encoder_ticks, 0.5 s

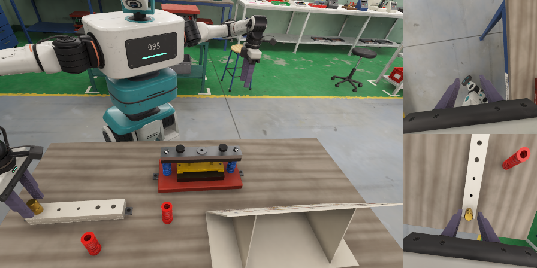R joints 89 105 -96 116 -93 85 -43, 283 -507 75, 0 0 -100, 81 -59 0, 46. L joints 126 102 -106 130 -82 109 -95, 270 420 179, 0 0 -100, 81 -58 0, 60. Torso joints 391. Base. Camera 804 -397 643, -53 54 -66, 67 74 7
3065,3247,960,3373,994,3011,1561,46,3486,3204,840,3531,1111,3293,970,60,391,0,0,2048

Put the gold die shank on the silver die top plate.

3063,3249,959,3375,992,3007,1557,14,3486,3204,841,3531,1111,3293,970,60,391,0,0,2048
